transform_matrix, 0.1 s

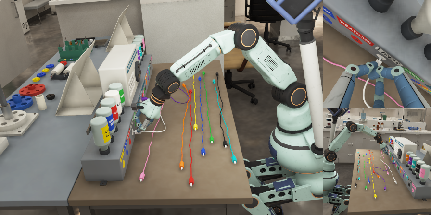R 648 206 61, 55 0 -83, 11 -99 8, 5, tips 0 -7 145, -11 -6 126, -6 12 149. Base. Camera 403 1345 767, 11 -88 -47, -99 -8 -9
matrix: 0.827 0.113 0.551 0.648 0.137 -0.991 -0.003 0.206 0.545 0.078 -0.835 0.061; gripper: 0.005; thumb: 0.000 -0.007 0.145; index: -0.011 -0.006 0.126; middle: -0.006 0.012 0.149
base: 0.000 0.000 0.000

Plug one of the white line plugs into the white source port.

matrix: 0.801 0.127 0.584 0.648 0.153 -0.988 0.005 0.205 0.578 0.085 -0.811 0.060; gripper: 0.000; thumb: 0.000 0.007 0.137; index: -0.010 -0.006 0.127; middle: 0.003 -0.004 0.142
